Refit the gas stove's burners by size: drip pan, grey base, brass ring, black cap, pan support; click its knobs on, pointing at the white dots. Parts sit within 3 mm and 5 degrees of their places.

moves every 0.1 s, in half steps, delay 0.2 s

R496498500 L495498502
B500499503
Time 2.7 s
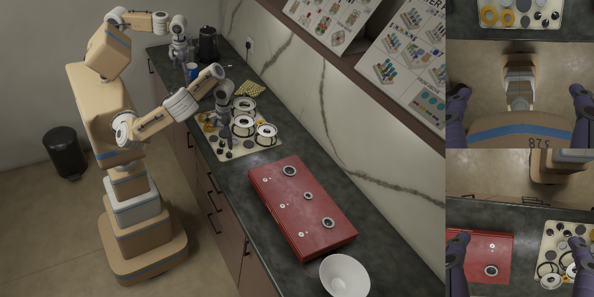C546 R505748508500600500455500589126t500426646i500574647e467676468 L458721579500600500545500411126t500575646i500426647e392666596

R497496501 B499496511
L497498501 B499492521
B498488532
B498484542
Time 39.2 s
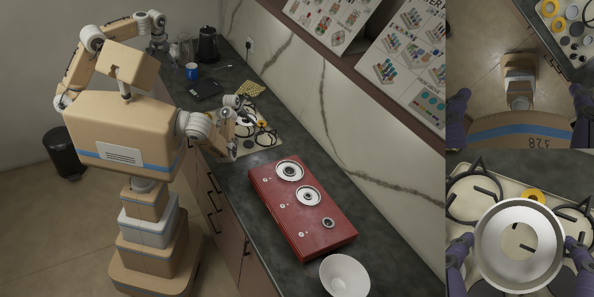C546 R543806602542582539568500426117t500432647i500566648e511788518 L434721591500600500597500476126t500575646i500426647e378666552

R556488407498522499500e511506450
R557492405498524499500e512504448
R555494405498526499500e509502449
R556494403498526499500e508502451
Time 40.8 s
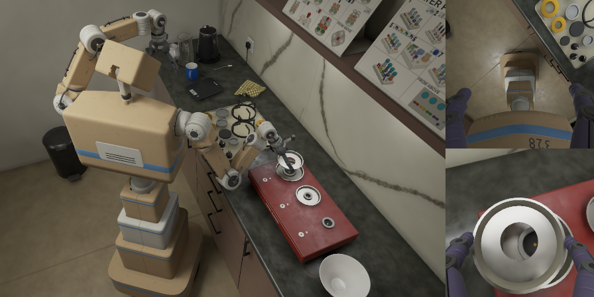C546 R591801518557582502502501400117t500432647i500566648e512791485 L434721591500600500597500476126t500575646i500426647e378666553

R543494394498524499500
R539494397498524499500
R536494398498522499500
R537494396498520499500
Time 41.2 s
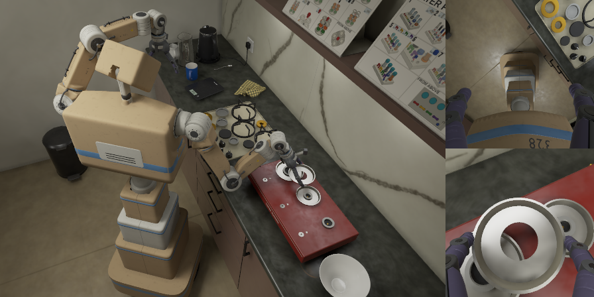C546 R600800495556582491485500401117t500432647i500566648e515789483 L434721591500600500597500476126t500575646i500426647e378666553

R538494394500520500500
R535494395500520500500
R535494392498518499500
R533498396499516497500
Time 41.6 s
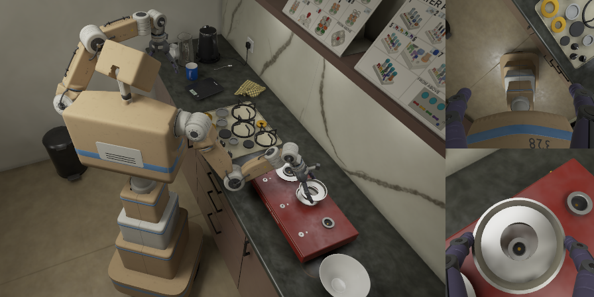C546 R609800473554583484470501405117t500432647i500566648e520785482 L434721591500600500597500476126t500575646i500426647e378666553

R532504402499516497500
R528510416498514499500
R519516434498510499500
R509518458
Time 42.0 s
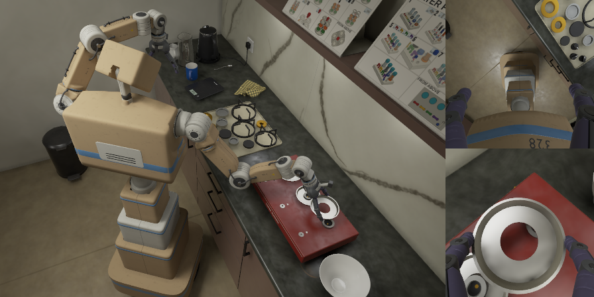C546 R616801451552582477459501409117t500432647i500566648e527779480 L434721591500600500597500476126t500575646i500426647e378666553

R502516481498502499500
hold
hold
R498498499
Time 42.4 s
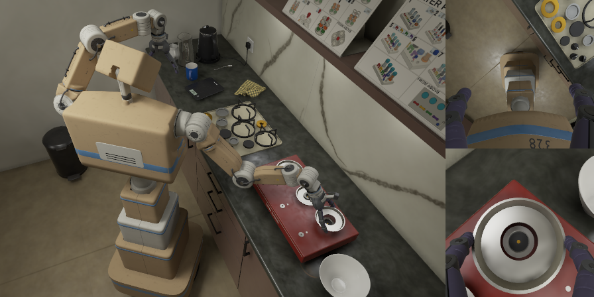C546 R619805443551582475456500410117t500432647i500566648e528778480 L434721591500600500597500476126t500575646i500426647e378666553

hold
hold
R498500499
R497504501
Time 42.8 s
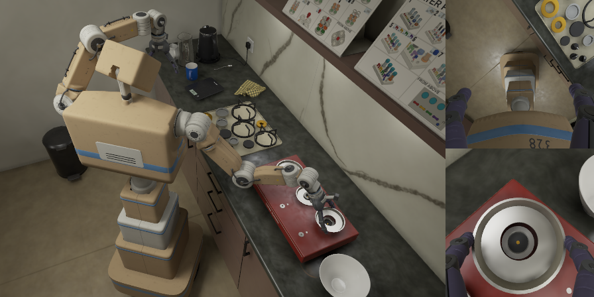C546 R619805443551582475456500410117t500432647i500566648e528778480 L434721591500600500597500476126t500575646i500426647e378666553

R497506501
R497508501
R496508498
R496506498
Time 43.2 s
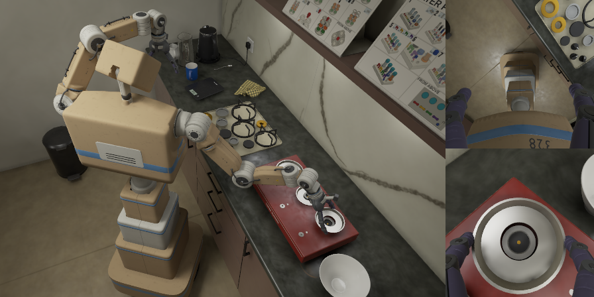C546 R619807444551582475456500410117t500432647i500566648e528778480 L434721591500600500597500476126t500575646i500426647e378666553

R496506498
R498506499
R498506499
R496506498e497502496
